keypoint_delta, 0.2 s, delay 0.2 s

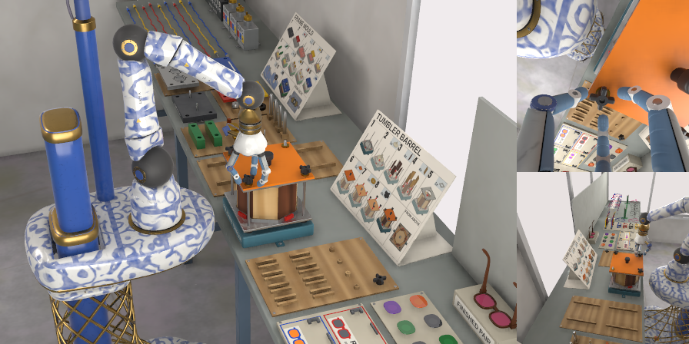R -19 1126 1776, 0 100 -1, 95 0 30, 50, tips 0 -33 147, 29 16 147, -28 17 147. Base. Camera 1349, 0 53 85, 100 0 0

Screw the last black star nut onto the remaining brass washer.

R513464494503500506497499492t500500500i500500500m499501499
